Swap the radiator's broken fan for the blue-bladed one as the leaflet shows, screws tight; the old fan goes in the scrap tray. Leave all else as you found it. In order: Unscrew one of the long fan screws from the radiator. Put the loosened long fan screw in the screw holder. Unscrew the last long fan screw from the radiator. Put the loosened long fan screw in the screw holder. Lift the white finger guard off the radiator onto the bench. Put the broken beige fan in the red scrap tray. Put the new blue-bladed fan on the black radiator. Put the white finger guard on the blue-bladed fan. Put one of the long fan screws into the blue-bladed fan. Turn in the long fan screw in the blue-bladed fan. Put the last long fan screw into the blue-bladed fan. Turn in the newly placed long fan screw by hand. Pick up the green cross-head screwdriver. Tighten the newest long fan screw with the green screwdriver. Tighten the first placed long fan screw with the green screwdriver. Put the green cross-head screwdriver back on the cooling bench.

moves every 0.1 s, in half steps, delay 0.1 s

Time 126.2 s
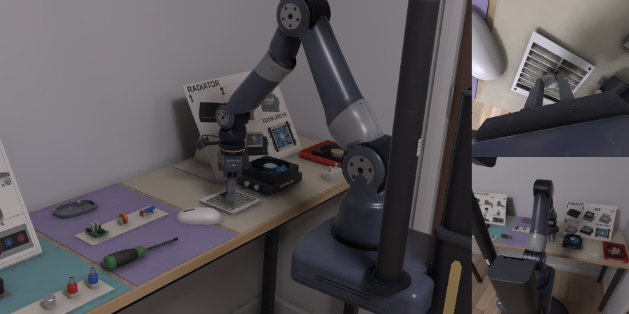C520 R502668634500600500493500600026e539541602

hold
R501498498500500500494
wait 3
R502478501
R502456501
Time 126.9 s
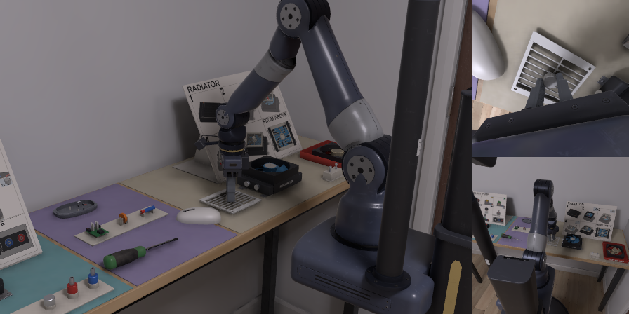C520 R501667634500600500493500600025e539541602

R500448500
R502446501
R510436511
R522430526
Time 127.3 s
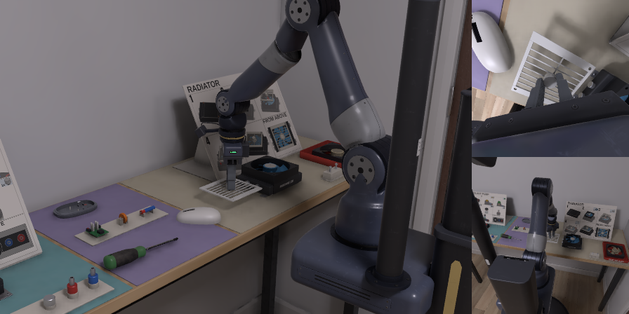C520 R501657634500600500493500600025e544536598

R541452547
R554482565
R560498574
R563500576500498500500
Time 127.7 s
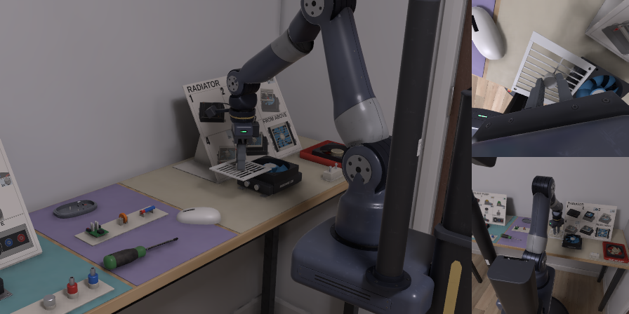C520 R509647644500600500493500600025e552533597

R562500575
R560502574
R558512570
R551522561
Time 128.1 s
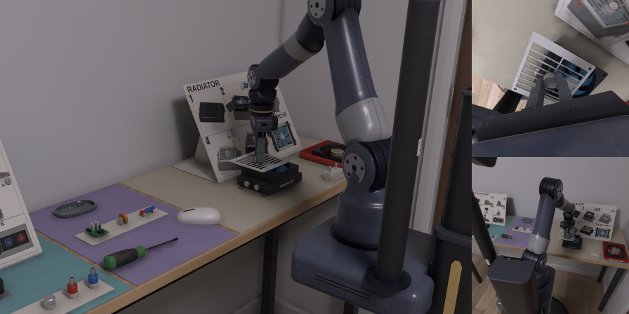C520 R522648660500600500492500600025e557535605

R531518536
hold
hold
hold
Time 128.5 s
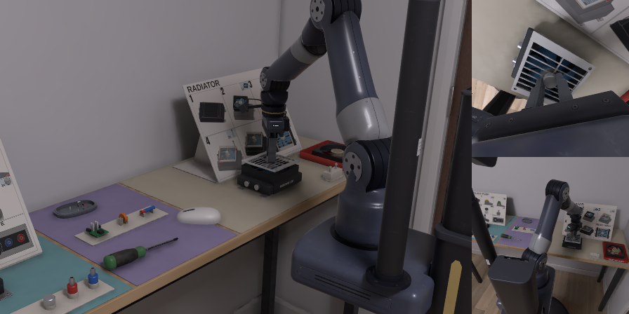C520 R530651669500600500492500600025e558538611

hold
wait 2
R498500499
hold
hold
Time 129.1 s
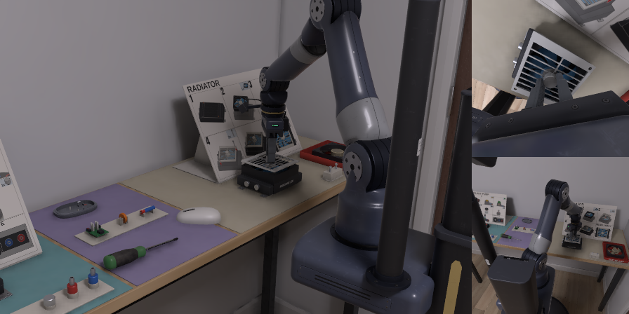C520 R529651669500600500492500600025e558538611

hold
R503500499
R504502498
R502506497
R501506498500502500500
R500508500
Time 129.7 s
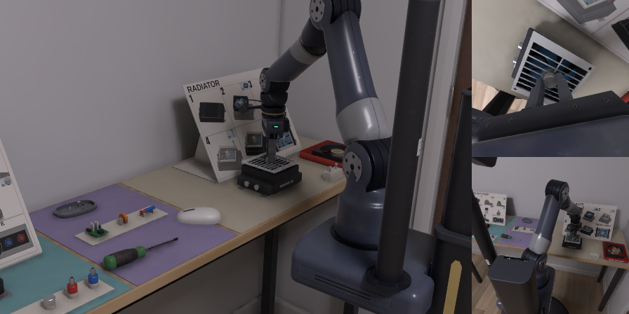C520 R529652668500600500492500600025e558538611

R500508500
R501508498
R501506498
R501508498
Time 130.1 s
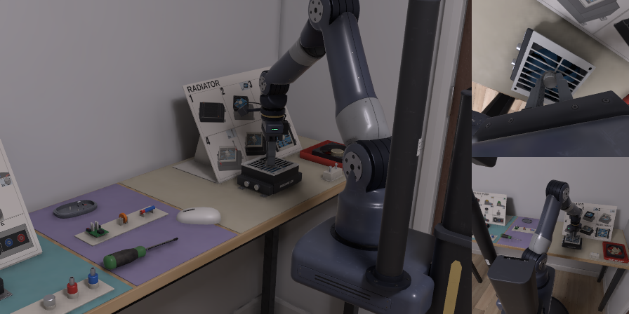C520 R529654668500600500493500600025e557539612

R501498498
hold
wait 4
R501500498500500500515
hold
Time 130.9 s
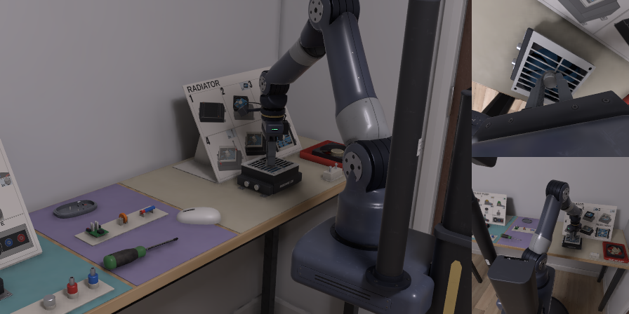C520 R529653668500600500492500600025e557539612

hold
hold
hold
hold
R500486500
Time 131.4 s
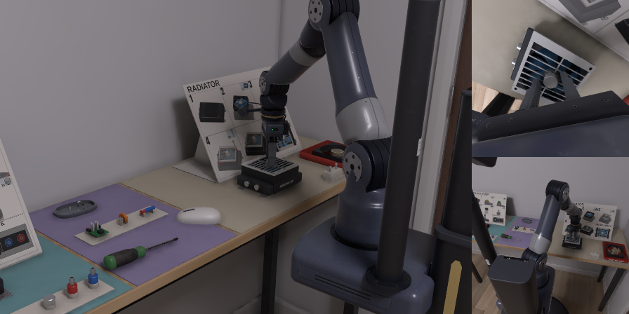C520 R529654668500600500492500600040e557539612

R508476503500498500478
R541474517500490500500
R578478533500484500500
R599486542500482500500
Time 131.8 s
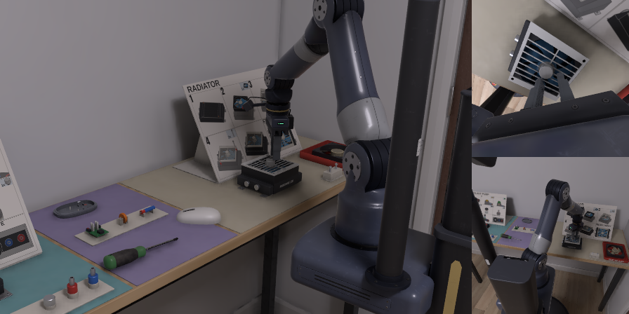C520 R535649671500600500488500599023e560537611

R603494544500480500500
R603500544500480500500
R602500541500482500500
R602504541500482500500
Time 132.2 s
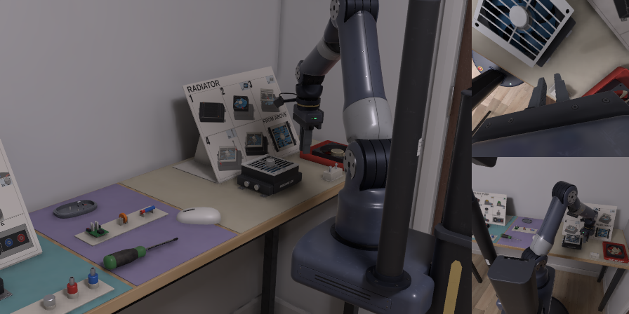C520 R557648680500600500473500596018e569538615

R599510542500480500500
R588534537501478498500
R567552528501480498500
R540546516501486498500
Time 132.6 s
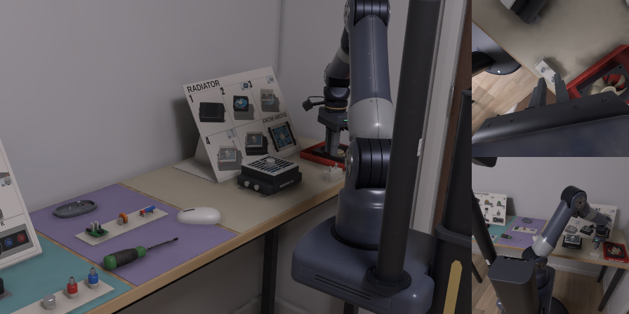C520 R578653688500600500459500591018e578542621

R514528504
hold
hold
R498498499
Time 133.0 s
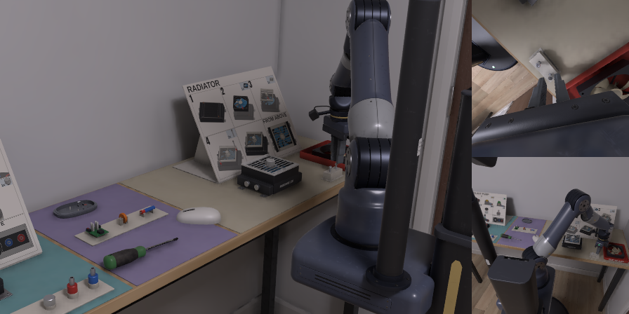C520 R581659690500600500455500589018e580545626

hold
hold
R500502500
R500504500
R500504500
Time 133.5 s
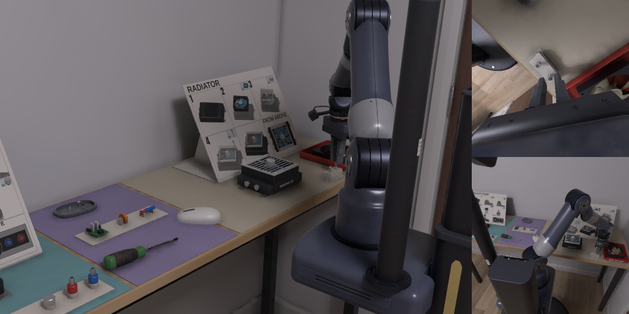C520 R581659690500600500455500589018e580545626

R499504497
R499506497
R501508498
R501508498
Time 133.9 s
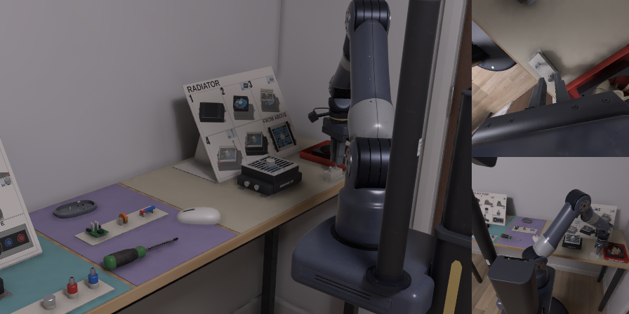C520 R581660690500600500455500589018e580546627

R501506498
hold
hold
hold
R498500499502500501482
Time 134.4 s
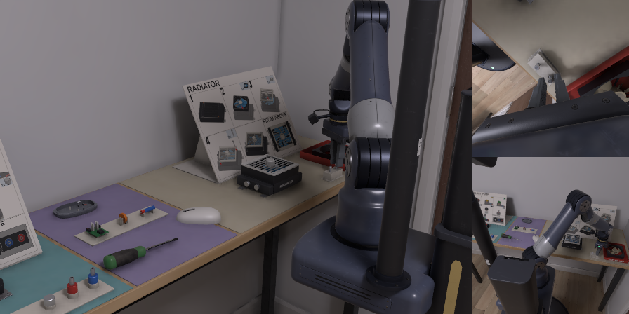C520 R581661690500600500455500589018e580547627

hold
hold
hold
hold
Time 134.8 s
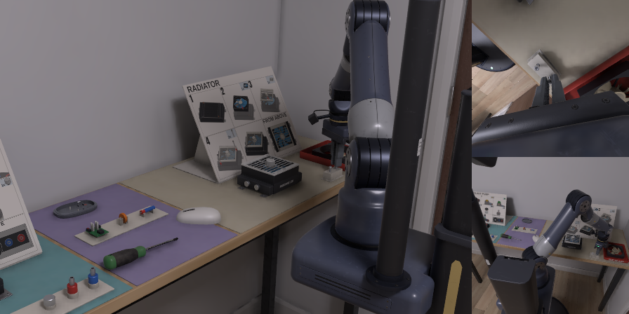C520 R581662690500600501455499589008e580546627

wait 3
R501476498
R501448498500496500500
R496424495500478500500
R488412490500458500500
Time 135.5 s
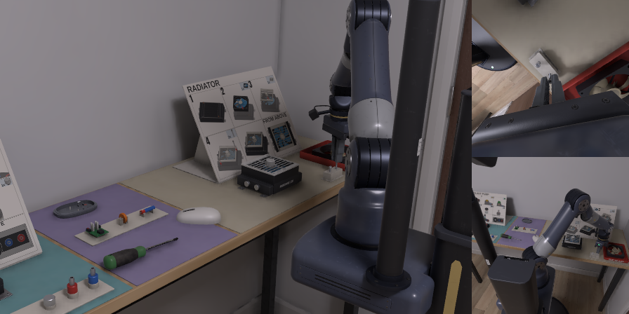C520 R581656690500600501454499589008e580544624

R465422473500444500500
R445444456498438499500
R430472442498442499500
R425490438499450502500
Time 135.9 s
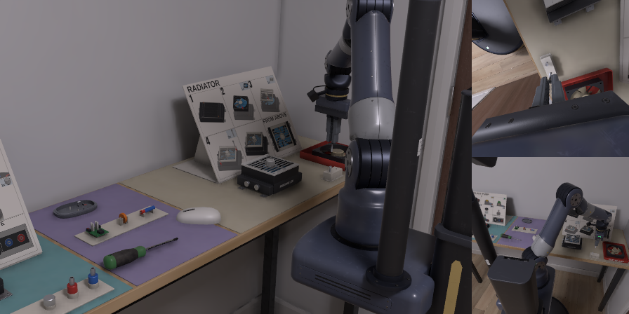C520 R574641684500600500424500565008e577536613

R423498435499452502500
R423498435499452502500
R422498436500452500500
R422500436500452500500
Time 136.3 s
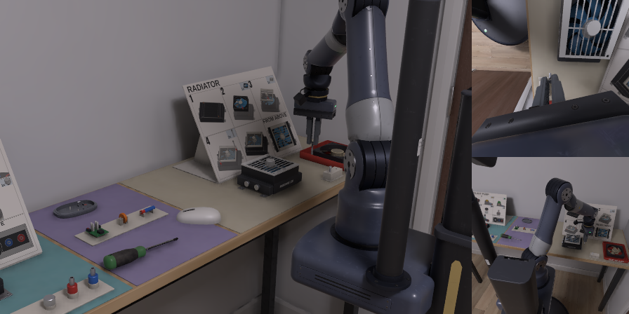C520 R557639671500600500405500532008e572532604

R424500437499452502500
R425502438499452502500
R429514441499450502500
R435522445499450502500
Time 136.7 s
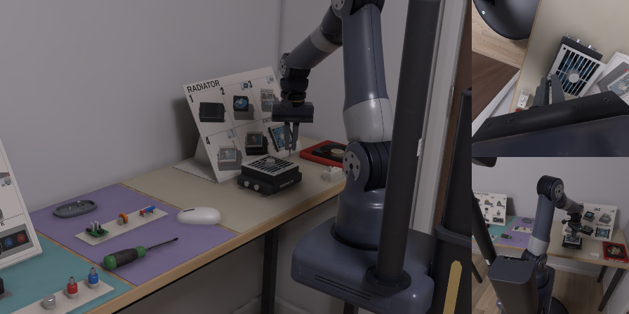C520 R540640657500600500400500496008e567529596

R462516466499468502500
R489506488500488500500
hold
hold
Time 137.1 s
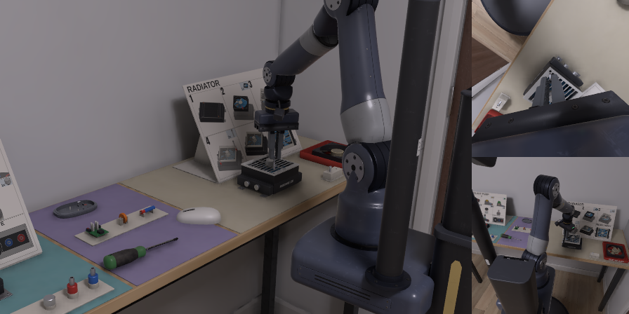C520 R531643650500600500404500472008e563529595

hold
hold
R501500503
hold
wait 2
